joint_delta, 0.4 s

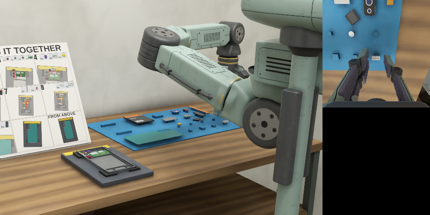R joints -8 107 88 95 73 91 101, 616 -347 50, 0 1 -100, -16 -99 -1, 31. Torso joints 617. Base. Camera -332 943 477, 67 -70 -26, -72 -69 3

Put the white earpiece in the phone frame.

R498498500504502496499500 B500500500
